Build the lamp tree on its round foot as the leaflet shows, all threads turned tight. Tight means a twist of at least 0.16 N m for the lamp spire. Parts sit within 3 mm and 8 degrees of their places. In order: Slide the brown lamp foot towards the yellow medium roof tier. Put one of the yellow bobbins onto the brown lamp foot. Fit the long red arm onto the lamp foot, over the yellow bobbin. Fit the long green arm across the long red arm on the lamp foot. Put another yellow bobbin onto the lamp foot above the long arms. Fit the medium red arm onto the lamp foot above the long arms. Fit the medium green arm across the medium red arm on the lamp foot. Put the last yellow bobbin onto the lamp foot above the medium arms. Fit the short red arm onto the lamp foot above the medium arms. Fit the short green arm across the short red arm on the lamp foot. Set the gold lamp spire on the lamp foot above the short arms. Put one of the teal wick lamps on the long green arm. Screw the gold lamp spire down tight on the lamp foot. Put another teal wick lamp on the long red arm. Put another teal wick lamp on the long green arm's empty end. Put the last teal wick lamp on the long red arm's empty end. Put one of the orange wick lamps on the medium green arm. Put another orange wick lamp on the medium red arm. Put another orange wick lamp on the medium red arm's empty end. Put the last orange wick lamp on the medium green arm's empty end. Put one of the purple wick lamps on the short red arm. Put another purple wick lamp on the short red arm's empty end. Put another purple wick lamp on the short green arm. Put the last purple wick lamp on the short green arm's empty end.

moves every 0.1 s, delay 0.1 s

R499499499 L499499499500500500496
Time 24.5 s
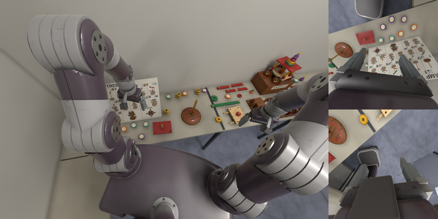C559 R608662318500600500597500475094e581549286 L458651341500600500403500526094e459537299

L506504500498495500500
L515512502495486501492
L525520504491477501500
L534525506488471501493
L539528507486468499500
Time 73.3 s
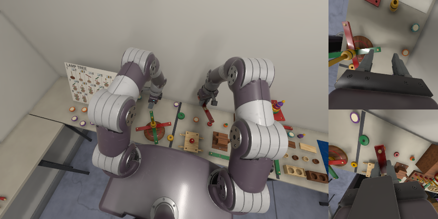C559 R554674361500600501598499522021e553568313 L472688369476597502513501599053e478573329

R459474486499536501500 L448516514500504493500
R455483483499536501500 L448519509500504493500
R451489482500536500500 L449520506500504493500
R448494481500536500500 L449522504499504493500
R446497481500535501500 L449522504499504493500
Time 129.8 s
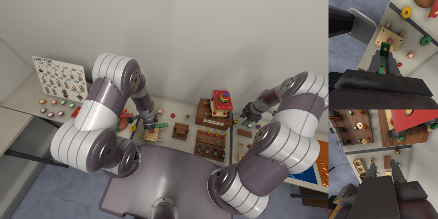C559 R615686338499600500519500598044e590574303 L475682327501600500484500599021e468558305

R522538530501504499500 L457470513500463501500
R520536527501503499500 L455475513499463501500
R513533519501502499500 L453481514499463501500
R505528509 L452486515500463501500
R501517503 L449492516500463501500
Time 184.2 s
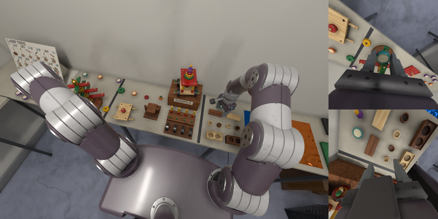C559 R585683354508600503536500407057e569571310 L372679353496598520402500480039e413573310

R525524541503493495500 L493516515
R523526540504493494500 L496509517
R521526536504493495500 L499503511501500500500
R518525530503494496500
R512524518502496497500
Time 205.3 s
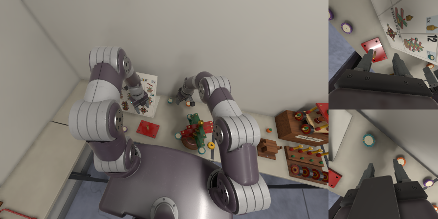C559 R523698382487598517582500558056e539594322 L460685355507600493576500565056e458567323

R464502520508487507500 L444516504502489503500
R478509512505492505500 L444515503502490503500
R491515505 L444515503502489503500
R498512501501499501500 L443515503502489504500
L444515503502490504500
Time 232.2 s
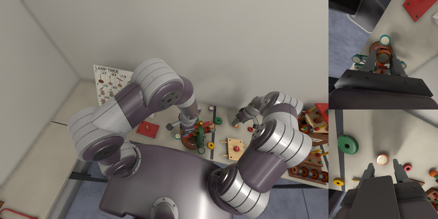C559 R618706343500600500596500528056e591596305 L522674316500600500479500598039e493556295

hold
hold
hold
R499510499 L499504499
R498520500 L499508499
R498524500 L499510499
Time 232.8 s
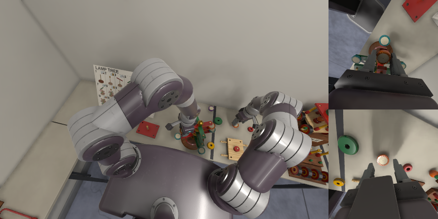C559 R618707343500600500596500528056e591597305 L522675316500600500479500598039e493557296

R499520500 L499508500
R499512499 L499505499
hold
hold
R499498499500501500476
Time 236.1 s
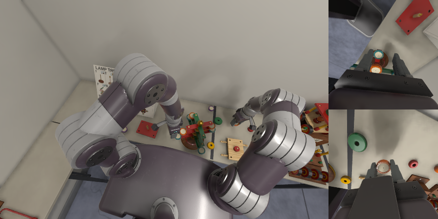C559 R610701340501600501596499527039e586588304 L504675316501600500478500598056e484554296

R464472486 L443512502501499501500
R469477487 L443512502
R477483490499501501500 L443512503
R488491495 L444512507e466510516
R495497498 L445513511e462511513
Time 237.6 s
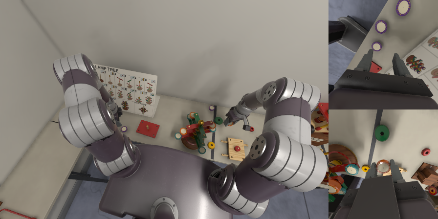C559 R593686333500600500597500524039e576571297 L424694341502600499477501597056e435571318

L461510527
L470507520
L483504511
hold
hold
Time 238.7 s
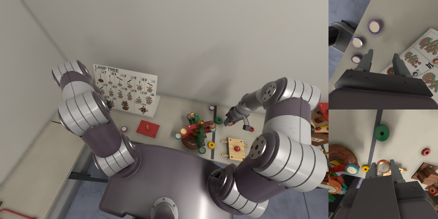C559 R593686333500600500597500524039e576571297 L407698353500600499476501597056e426580324

R501499498 L502499499
hold
R501500499
hold
hold
B496498500
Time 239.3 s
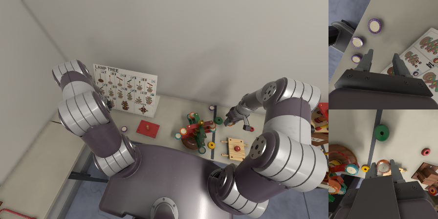C559 R594686333500600500597500524039e576571297 L407698353500600499476501597056e426580324

B486491501
B473483502
B463477503
B460476504
B465479503
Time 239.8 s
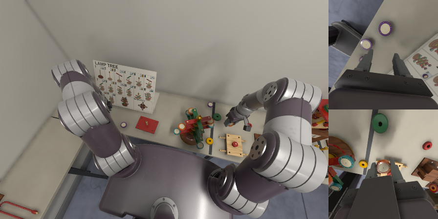C560 R594686332500600500597500524039e576571295 L407699351500600499476501597056e427579321

B478486502
hold
hold
hold
hold
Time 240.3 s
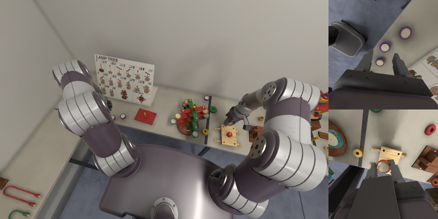C559 R594687333500600500597500524039e576572297 L407699353500600499476501597056e426580323

hold
hold
hold
hold
hold
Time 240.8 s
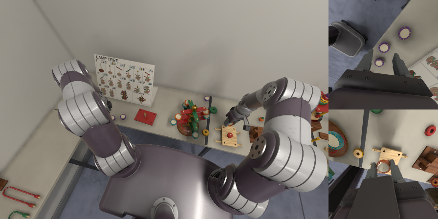C559 R594686334500600501597500524039e576571298 L407698353500600500476500597056e426580324

R500499499
R499498497 L500499498
R490495494 L500504498500499500500
R478492490 L500511498500498500500
R465488486500501500500 L499514499
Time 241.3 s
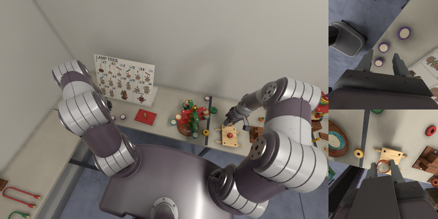C559 R592686333500600501597500524039e575570297 L407699353500600499475501597056e426581324

R456484482 L498513499501499500500
R452482480500501501500 L499507499501499500500
R452482479499501501500 L500502498
R453483479499501501500
R453483480
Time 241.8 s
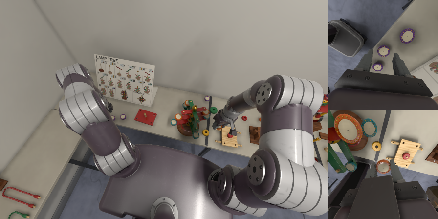C559 R568677323501600501597499522039e559558288 L407705353500600500473500596056e425585325

R453484480500501502500
R454484481
R461489490499501501500e481489494 Le500500499
R470494501499501501500
R481501512
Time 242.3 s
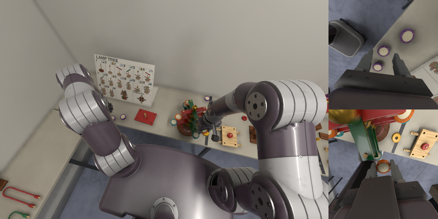C559 R547671316501600501598499521039e549553281 L407705353500600500473500596056e425585326

R491506517
R497504513
R499501505
R500499500
hold
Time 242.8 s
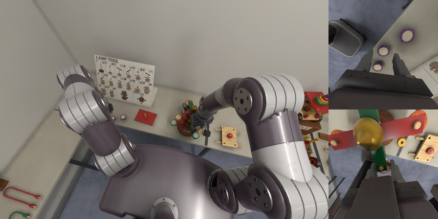C559 R541673321500600500598500520039e546555286 L407706353500600500473500596056e425586325

L501500499
R501503499 L501509500
R501507498 L501520500
R501509498 L501524499
R501509499 L501521499
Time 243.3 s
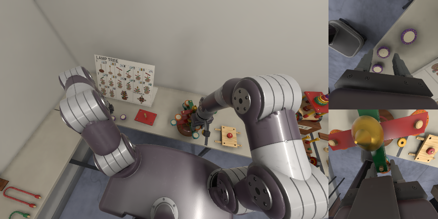C559 R541674321500600500598500520039e546556287 L407710353501600500473501596056e424590326

L501513499
R501501498
hold
L500498498500500501475
hold
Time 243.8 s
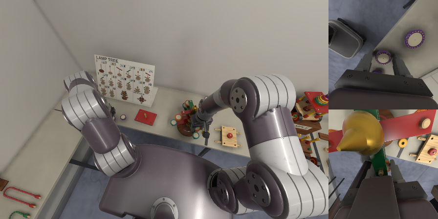C559 R541677321500600500598500520039e546558288 L407716353500600500473500596056e424595327

hold
hold
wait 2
R501500499500500500517 L501499499500500500490
hold
hold
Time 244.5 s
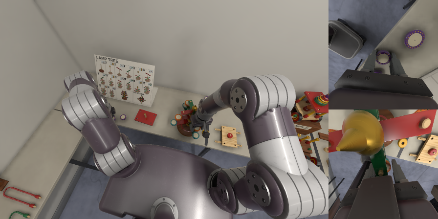C559 R541677321500600500598500520056e546558288 L407716353500600499473500596039e424595328

hold
R502494496 L502493499
R505483490 L504480499
R514472483501500501500 L513469497
R527467480502500501500 L528466495
R538467483503501500500 L542468493
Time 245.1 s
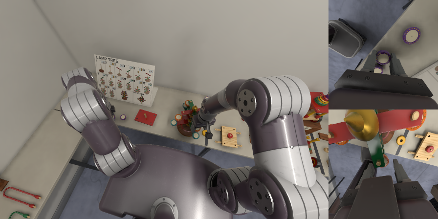C559 R544671318499600501598501520056e548553282 L409709352500600500473500596039e427588326

R544469493503503500500 L549471492500501499500
R544475510503505500500 L552474492
R538485530503508500500 L552476493500501499500
R532494545503510500500 L552476493499501499500
R527499552503511499500 L552476493499501499500
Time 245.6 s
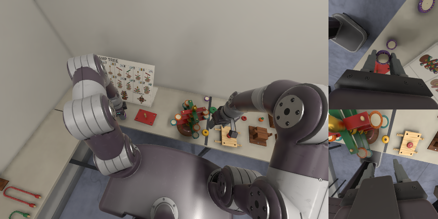C559 R564657320498600507599501514056e556546273 L433695350499600501474499597039e442573324

R524505554503511499500 L552475492
R520511554504511499500 L552475492500501499500
R516518553505512499500 L552475492
R510525551505512499500 L552475492
R506530549505511499500 L552475492499501499500
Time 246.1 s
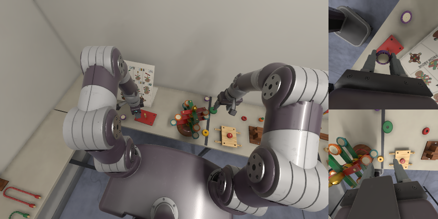C559 R575661347500599512600500494056e562555292 L459682347499600501476499597039e460561316

R503534547505510499500 L552475492
R502536546505509499500 L552475492499501498500
R501537545505507499500 L552475491499501498500e520490481
R501537545505504499500 L552475492499501499500
R501537545505502499500 L552475492
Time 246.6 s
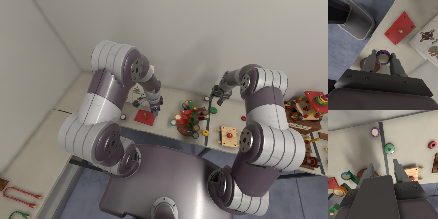C559 R577678371504598517597500477056e564575310 L486669343499600500477499597039e473553306

R501536545504501499500e501544533 L552475492499501499500e511497495
R501536543504501499500 L552475492e518497490
R500534534504500499500 L550476493500501499500e518497493
R500532519 L545479492e517499496
R499523507 L535487493e515501500
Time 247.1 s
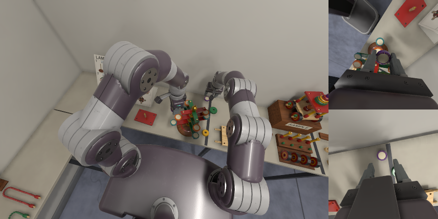C559 R577697393505597522597500475056e564600324 L512656340499600500479499598039e482550299

R499512501 L521503496
L509512499
hold
hold
L499499498
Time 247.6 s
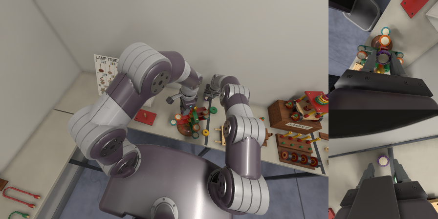C559 R577703395506597523597500475056e564607325 L522656338499600500479500598039e487551301

hold
hold
hold
L499499500
hold
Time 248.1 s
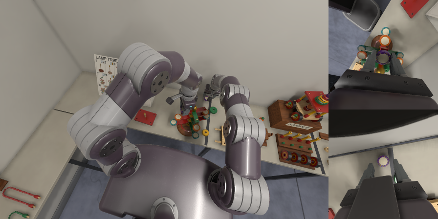C559 R577703395506597524597500475056e564607325 L522656338499600500479500598039e487551300

hold
hold
R499510500 L499502500500501500500
R499522500 L499506500
R499526499 L499508500
R499521500501500500475 L499507499
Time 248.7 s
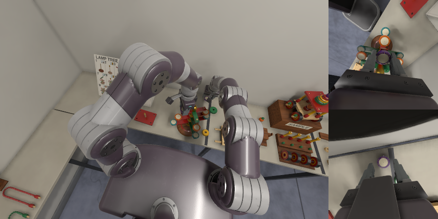C559 R577707395506597523597500475056e564612325 L522658339499600500480500598039e487552301

R499512499 L499506499
L499506498
L500504499
hold
hold
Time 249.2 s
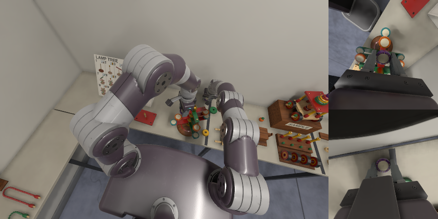C559 R577713396506597524597501475039e564618325 L522661339499600500480500598039e489554303

R500501498500500500490
hold
hold
L499499499500500500517
hold
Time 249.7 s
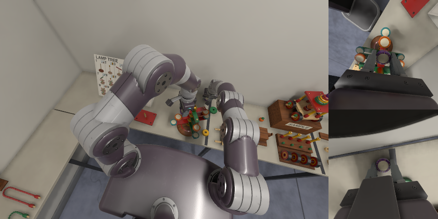C559 R577713396505597525597501475039e564618325 L522661339499600500480500598039e489554303

hold
hold
R500493498499501499500 L497494499
R499481497 L491485499
R497465494500504500500 L478486498
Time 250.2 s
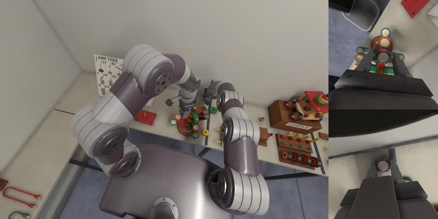C559 R577713395506597524597500475039e564617325 L522660339499600500480500598056e488553302

R493456487500510500500 L462498496
R490451481500515500500 L451510495
R488450477499518500500 L446515495
R488451475499519500500 L444517496500499500500
R487452475499520500500 L444517496
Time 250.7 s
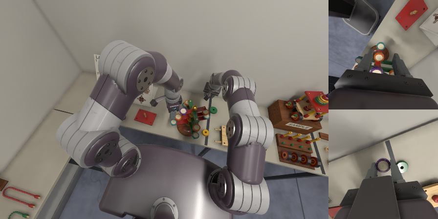C559 R573689388511597523589501454039e559586320 L500662337500600500480500598056e475549300

R487452474499520500500e492474490 L444517495500497501500e481500509
R488451474499520500500 L444517495501493501500
R488451473500520500500 L444517496501489501500
R487451473500520500500 L444517496500486502500
R485455470499521500500e489460479 L444517497500484502500e487506508
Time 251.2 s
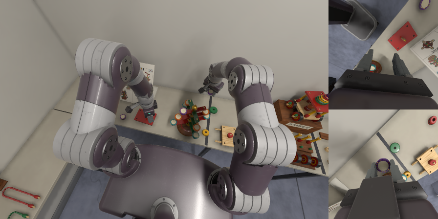C559 R567664375518597518567501426039e553565307 L471670335501600500468501595056e464550305

R482462464499522500500e493476490 L444517501500482501500e471512515
R479472458499522500500e487470474 L444517507501481501500e482507510
R476484453499521500500e492485484 L445518513500481501500e467518519
R476492453499520501500 L446517517500482501500
R479499457500517501500 L447518521500482501500
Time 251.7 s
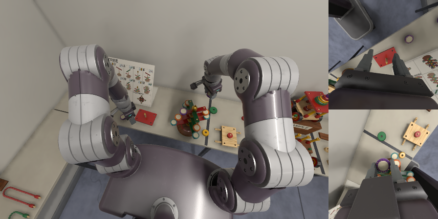C559 R558651358523597510538501408039e548553296 L446679337501600500443501582056e451557311

R484505468500513500500 L448517523501482502500
R491513482499507500500 L449517523501481502500
R497514492 L449517523500481502500
R500508497 L449517524500481501500
R501502498 L449516524501482501500
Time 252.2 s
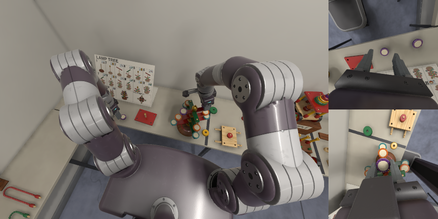C559 R551655344524597506521501402039e544552291 L419689348501600499419501559056e434569320

L449516523501482502500
R501499498500501500500 L452516522501482502500
L456516521500484501500
L466518516500488501500
L480521509501493501500
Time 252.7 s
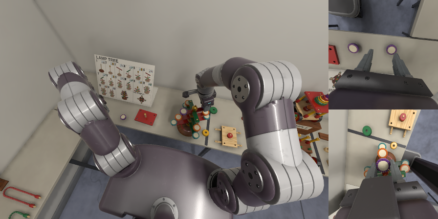C559 R551655344524597505520500402039e545552291 L394698360501600499405501531056e420585326

L493518503
L499509500501499501500
hold
hold
hold
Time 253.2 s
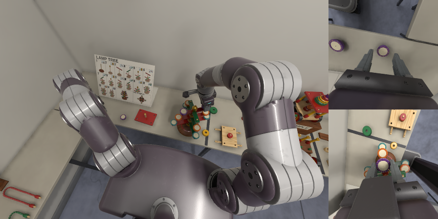C559 R551655344524597505520500402039e545552291 L389705362500600500403500525056e416593328

hold
R500502500 L500510499
R501505500 L501521499
R501507500 L501526499
R501507500 L501521500500500501476
